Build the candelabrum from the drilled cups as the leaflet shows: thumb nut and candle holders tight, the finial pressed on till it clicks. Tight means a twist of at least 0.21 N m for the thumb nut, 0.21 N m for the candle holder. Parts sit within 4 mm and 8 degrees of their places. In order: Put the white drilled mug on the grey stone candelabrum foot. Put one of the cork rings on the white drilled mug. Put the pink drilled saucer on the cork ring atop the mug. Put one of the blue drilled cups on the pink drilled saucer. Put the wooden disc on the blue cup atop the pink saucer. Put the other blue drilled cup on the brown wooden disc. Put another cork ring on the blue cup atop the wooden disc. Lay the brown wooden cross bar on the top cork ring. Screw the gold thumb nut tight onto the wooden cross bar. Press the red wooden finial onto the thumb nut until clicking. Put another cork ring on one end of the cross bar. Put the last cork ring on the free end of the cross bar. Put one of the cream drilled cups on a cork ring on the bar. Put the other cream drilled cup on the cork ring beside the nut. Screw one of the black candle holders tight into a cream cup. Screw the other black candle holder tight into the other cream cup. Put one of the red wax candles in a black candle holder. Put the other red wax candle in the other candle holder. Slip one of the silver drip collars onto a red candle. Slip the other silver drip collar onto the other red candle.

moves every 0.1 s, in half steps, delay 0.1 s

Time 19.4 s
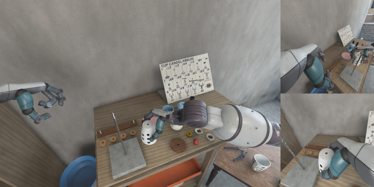C536 R500629350446582482469500595067t521514653i533600655m509603654e647616312 L413577336542591491480499402029t524476634i524408635m509446593e433565224

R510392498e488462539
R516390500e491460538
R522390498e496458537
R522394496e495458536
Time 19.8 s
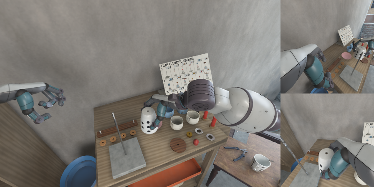C536 R502604350446582482469500595067t521514653i533600655m509603654e645607321 L413577336542591491480499402029t524476634i524408635m509446593e433565224

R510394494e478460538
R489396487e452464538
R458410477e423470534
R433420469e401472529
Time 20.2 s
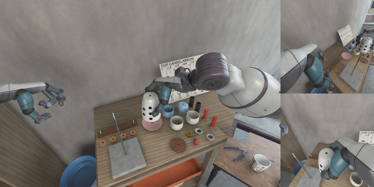C536 R504585348446582482469500595067t521514653i533600655m509603654e640601327 L413577336541591491480499402029t524476634i524408635m509446593e433565224

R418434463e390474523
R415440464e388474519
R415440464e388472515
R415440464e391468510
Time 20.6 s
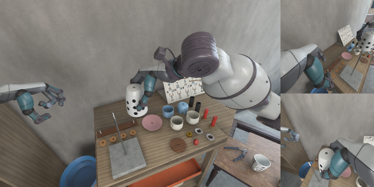C536 R486570341446582482469501595067t521514653i533600655m509603654e613594333 L413577336542590491480499402029t524476634i524408635m509446593e433565224

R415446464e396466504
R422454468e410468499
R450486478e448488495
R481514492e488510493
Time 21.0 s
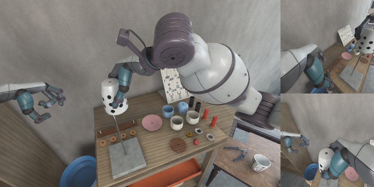C536 R470560334447582482469501595067t521514653i533600655m509603654e595588333 L413577336542590491480499402029t524476634i524408635m509446593e433565224

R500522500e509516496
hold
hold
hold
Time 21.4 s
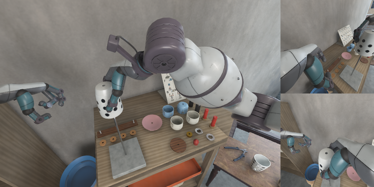C536 R469563334446582482469500595067t521514653i533600655m509603654e596590333 L413577336541591491480499402029t524476634i524408635m509446593e433565224

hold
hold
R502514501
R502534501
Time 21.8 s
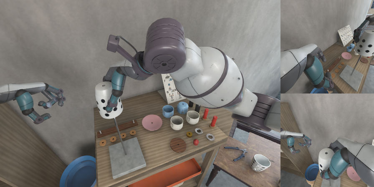C536 R468563334446582482469500595067t521514653i533600655m509603654e596590333 L413577336542590491480499402029t524476634i524408635m509446593e433565224

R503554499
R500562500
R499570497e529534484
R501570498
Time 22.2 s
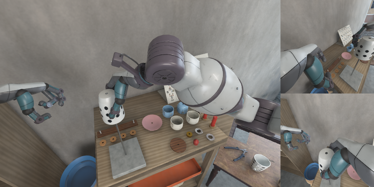C536 R469572334446582482469500595067t521514653i533600655m509603654e600595330 L413577336542591491480499402029t524476634i524408635m509446593e433565224

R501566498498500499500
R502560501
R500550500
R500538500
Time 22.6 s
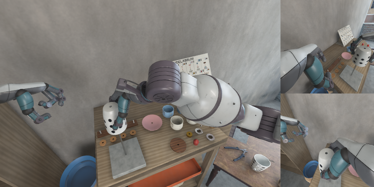C536 R469586334447583481469501595067t521514653i533600655m509603654e605602327 L413577336542591491480499402029t524476634i524408635m509446593e433565224

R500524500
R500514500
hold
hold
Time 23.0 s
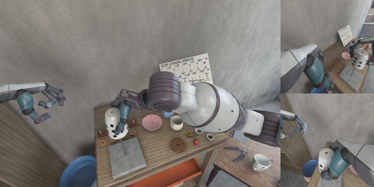C536 R469592334447583481469501595067t521514653i533600655m509603654e607605325 L413577336542591491480499402029t524476634i524408635m509446593e433565224

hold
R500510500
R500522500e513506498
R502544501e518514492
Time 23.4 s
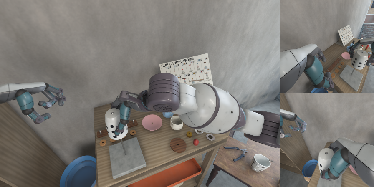C536 R468594334447583481469501595067t521514653i533600655m509603654e607605324 L413577336542591491480499402029t524476634i524408635m509446593e433565224

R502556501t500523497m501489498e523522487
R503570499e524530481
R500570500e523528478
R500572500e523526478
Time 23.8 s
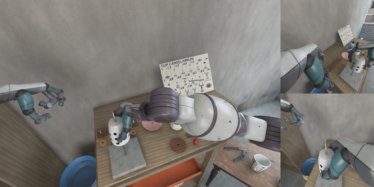C536 R469606334447583481469501595067t520514653i534600655m509604654e611609322 L413577336542590491480499402029t524476634i524408635m509446593e433566224

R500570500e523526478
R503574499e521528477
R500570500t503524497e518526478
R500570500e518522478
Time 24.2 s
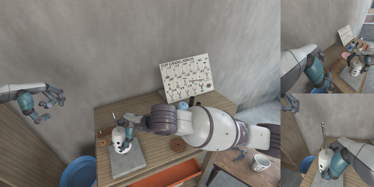C536 R469621334447583481469501595067t520514653i534600655m510604654e615615317 L413577336542591491480499402029t524476634i524408635m509446593e433566224

R500572500e518522478
R503568499e516520479
R503562499e512520482
R501546498e509514487
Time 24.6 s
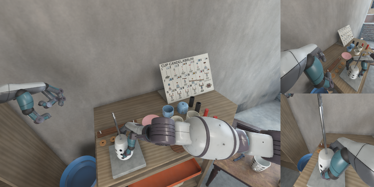C536 R469637334447583481469501595067t521514653i534600655m510604654e619620312 L413577336542591491480499402029t524476634i524408635m509446593e433565224

R500526500
R500508500
hold
R501502498
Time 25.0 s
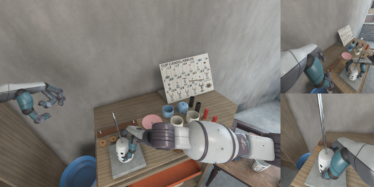C536 R469640334447583482469501595067t521514653i534600655m510604654e619621311 L413577336542591491480499402029t524476634i524408635m509446593e433565224

hold
R500502500t502518498i499491499m500491499
Rt501506500i499497500m500497500
Rt500499500i500501500m500501500
hold
Ri500501500m500501500
Rt500499500i500501500m500501500
R500500500t500497500i500503500m500503500
R507488504t500493500i499508500m500507500
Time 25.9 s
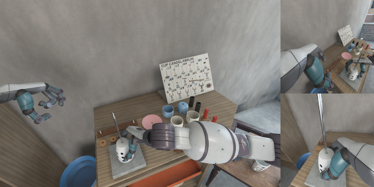C536 R469641334447583482469501595073t521511653i534603655m510606655e619621311 L413577336542591491480499402029t524476634i524408635m509446593e433565224

R517474507t500491500i499512500m499509500
R532450512t500490500i500512500m499510500
R543436514t500492500i500509500m499508500
R540440514m500504500e530474525
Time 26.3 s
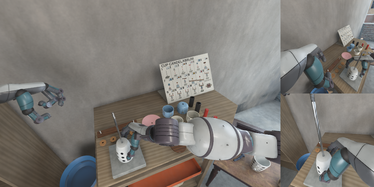C536 R473634336447582482469501595094t521501653i534615655m509616655e622620313 L413577336542590491480499402029t524476634i524408635m509446593e433565224

R527458510m500501500e521478520
R513480505
hold
hold
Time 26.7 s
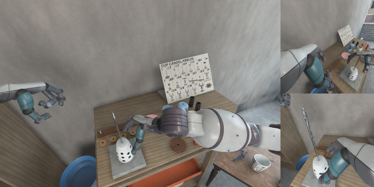C536 R478626337447582482469501595101t521498653i534618655m509619655e627616316 L413577336542591491480499402029t524476634i524408635m509446593e433565224

hold
hold
Rt500499500i498502500m500492499
Rt500495500i495505500m498467490
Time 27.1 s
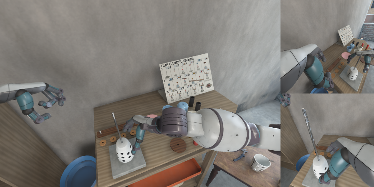C536 R478626337447583481469501595100t521497653i533619655m509617654e627616316 L413577336542591491480499402029t524476634i524408635m509446593e433565224

Rt500491499i492509499m498443464
Rt500491499i492508498m500447445
Rt500494499i493505498m501470451
Rt500497499i497502499m501492474
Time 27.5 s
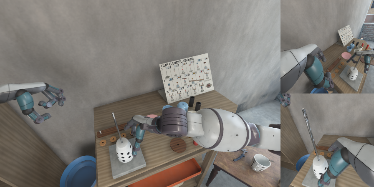C536 R478626337447583481469501595084t521488652i525627654m507558610e627616316 L413577336542591491480499402029t524476634i524408635m509446593e433565224

Ri498503499m501499491
hold
hold
R507504513501500498500 L508512506500502500500
R518508530502500496500 L520526513502504501500
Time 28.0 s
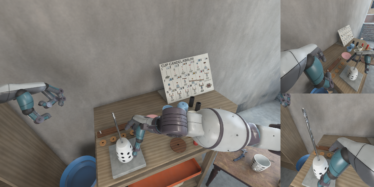C536 R478626337447583481469501595085t521486652i522630653m509555594e626616316 L413577336542591491480499402029t524476634i524408635m509446593e433565224

R536514556502500492500 L536552526500506500500
R551518575504500488500e539470525 L549568535500508500500
R556520586505500487500e544464528 L559580543499510502500
R559522590505500487500e543466525 L563582543501510503500
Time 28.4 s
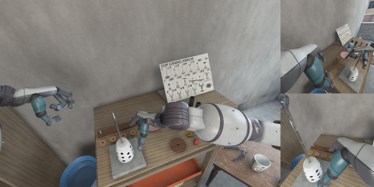C536 R485629347451585483469501595085t521486652i522630653m509555593e632612319 L419586340541591490476500403029t524476634i524408635m509446593e436570226

R559522590505500487500e541468522 L562584542502510501500
R559522588505500487500e539468521 L560584541502510501500
R559522588505500487500e534468518 L562584542502510501500
R561524589506500485500e530470516 L562584542501510503500
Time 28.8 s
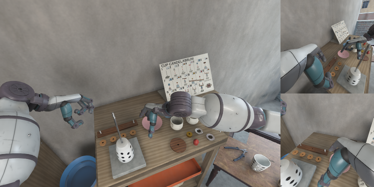C536 R499634367460591486469501595085t521486652i522630653m509555593e642604325 L433605349539591487468500405029t524476634i524408635m509446593e445579234

R559524588506500485500e526472516 L562584542502510501500
R554520581505500487500e521474516 L562584542500510500500
R543516564505500491500e517480511 L561584544500508500500
R528510542503500495500 L561580544501510503500
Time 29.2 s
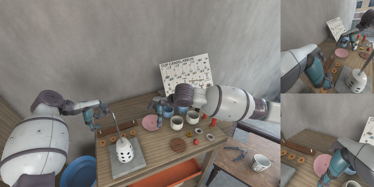C536 R510638383468594489469501595085t521486652i522630653m509555593e645600327 L445620357538591484462500408029t524476634i524408635m509446593e451583239

R514504521 L560582541501510503500
L561584539501510503500
L560582541501508503500
L556574539501508503500
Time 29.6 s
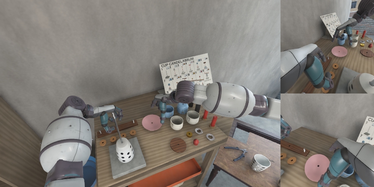C536 R514640388471595489469501595085t521486652i522630653m509555593e647598328 L458640366536591481455500411029t524476634i524408635m509446593e465584252

L545558531502508501500
L528540520
L513520509501502503500
hold
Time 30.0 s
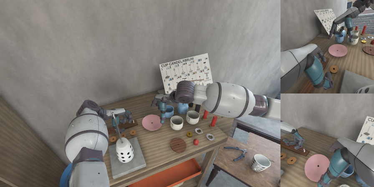C536 R514639388470595490469501595085t521486652i522630653m509555593e647598328 L466650371535592480451500413029t524476634i524408635m509446593e472582259

hold
hold
L508508498
L517516493
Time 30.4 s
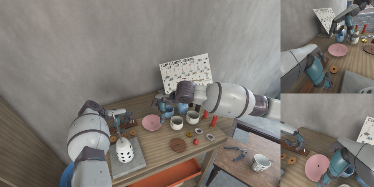C536 R514639388470595490469501595085t521486652i522630653m509555593e647598328 L467651371534592480451499413029t524476634i524408635m509446593e473582259

L525530486
L527536483502500501500
L523538487
L515532492
